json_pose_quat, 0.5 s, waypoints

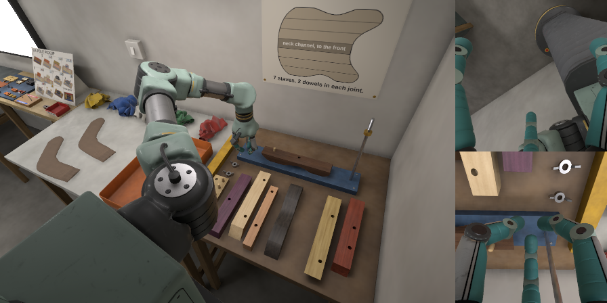R 246 -656 117, 0 -1 -100, 94 -34 1, 20, tips 0 -18 147, 15 9 146, -15 9 146. L 341 177 532, 0 0 -100, 0 -100 0, 142, tips 0 82 147, 71 -41 147, -71 -41 147. Base. Camera -165 -105 787, 49 -52 -70, -80 -59 -11
{"right": {"position": [0.246, -0.656, 0.117], "rotation": [0.003, 0.820, 0.573, 0.000], "gripper": 0.020, "thumb": [0.000, -0.018, 0.147], "index": [0.015, 0.009, 0.146], "middle": [-0.015, 0.009, 0.146]}, "left": {"position": [0.341, 0.177, 0.532], "rotation": [0.000, -1.000, -0.001, 0.001], "gripper": 0.142, "thumb": [0.000, 0.082, 0.147], "index": [0.071, -0.041, 0.147], "middle": [-0.071, -0.041, 0.147]}, "base": [0.000, 0.000, 0.000]}

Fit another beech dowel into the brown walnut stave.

{"right": {"position": [0.284, -0.541, 0.085], "rotation": [0.001, 0.748, 0.663, -0.001]}, "left": {"position": [0.340, 0.177, 0.532], "rotation": [0.000, -1.000, 0.000, 0.000]}}
